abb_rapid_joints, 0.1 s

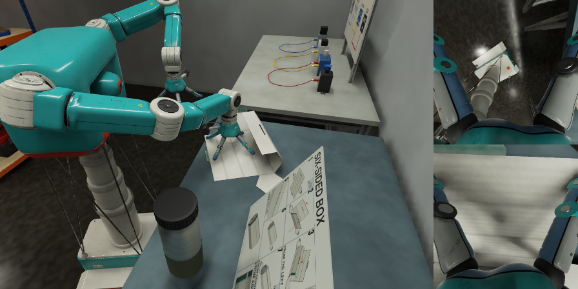R joints 75 5 -69 44 69 -83 -1, 535 -19 791, 1 -6 -100, 60 80 -5, 126, tips 0 -104 100, 105 0 99, 0 105 99, -104 0 100. L joints 98 55 -103 130 -91 67 105, 327 188 894, -1 7 -100, 98 22 0, 126, tips 0 105 99, 104 0 100, 0 -104 100, -104 0 100. Torso joints 428. Base. Camera 451 -826 1430, 3 80 -60, 100 -6 -2
T_ROB_R: MoveAbsJ [75.2,5.2,-69.0,43.9,69.2,-83.4,-1.2], vmax, fine, tool0;
T_ROB_R: g_MoveTo 126.1;
T_ROB_R: Set_thumb [0.0,-104.5,99.6];
T_ROB_R: Set_index [105.2,0.0,98.6];
T_ROB_R: Set_middle [0.0,105.1,98.7];
T_ROB_R: Set_ring [-104.0,0.0,100.3];
T_ROB_L: MoveAbsJ [98.3,55.3,-102.7,130.1,-91.2,67.1,104.5], vmax, fine, tool0;
T_ROB_L: g_MoveTo 126.1;
T_ROB_L: Set_thumb [0.0,104.9,99.0];
T_ROB_L: Set_index [104.0,0.0,100.2];
T_ROB_L: Set_middle [0.0,-104.1,100.2];
T_ROB_L: Set_ring [-104.0,0.0,100.3];
Set_torso [427.8];
Set_base [0.0,0.0,0.0];

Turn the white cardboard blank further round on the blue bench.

T_ROB_R: MoveAbsJ [76.9,-0.8,-67.6,34.3,68.3,-83.6,12.7], vmax, fine, tool0;
T_ROB_R: Set_thumb [0.0,-106.0,98.1];
T_ROB_R: Set_index [107.7,0.0,95.3];
T_ROB_R: Set_middle [0.0,106.5,96.6];
T_ROB_R: Set_ring [-105.6,0.0,98.4];
T_ROB_L: MoveAbsJ [98.8,56.1,-103.2,127.8,-89.8,66.8,100.1], vmax, fine, tool0;
T_ROB_L: Set_thumb [0.0,105.0,99.3];
T_ROB_L: Set_index [104.9,0.0,98.9];
T_ROB_L: Set_middle [0.0,-104.9,98.9];
T_ROB_L: Set_ring [-106.0,0.0,98.2];
